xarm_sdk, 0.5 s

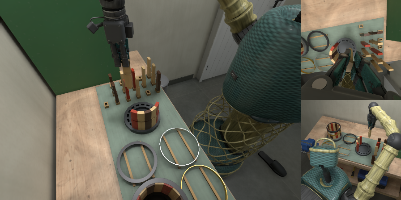R 753 97 341, 0 0 -100, -14 -99 0, 13. Base. Camera 691 562 653, -6 -65 -76, -100 8 1
arm.set_servo_cartesian([753.2, 96.9, 340.6, 180.0, 0.2, -8.3])
arm.set_gripper_position(97)
base.move(0.0, 0.0, 0.0)

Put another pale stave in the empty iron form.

arm.set_servo_cartesian([764.3, 167.5, 245.9, 180.2, 0.0, -48.5])
arm.set_gripper_position(53)
